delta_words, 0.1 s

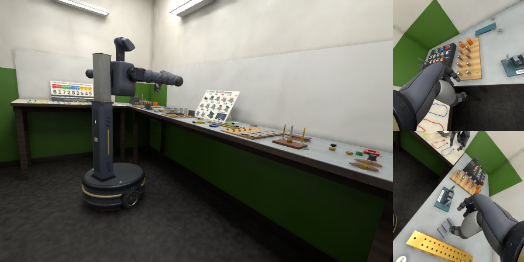R -431 8 1982, -1 100 2, -61 -2 79, 31, tips 15 16 125, 15 79 126, 7 44 75, -10 40 66, -21 39 60. L -781 -3 2172, 0 100 0, -42 0 -91, 19, tips 15 -23 124, 15 -71 125, 7 -44 75, -10 -40 66, -22 -39 60. Base. Camera 1025, 2 19 98, 100 -8 0

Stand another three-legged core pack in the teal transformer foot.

R right 8 down 8 away 24 tipnear 1 cw 12 open 32t500476500i500523499m500500500r500500500l500500500 L right 0t500500500i500500500m500500500r500500500l500500500 B500500500
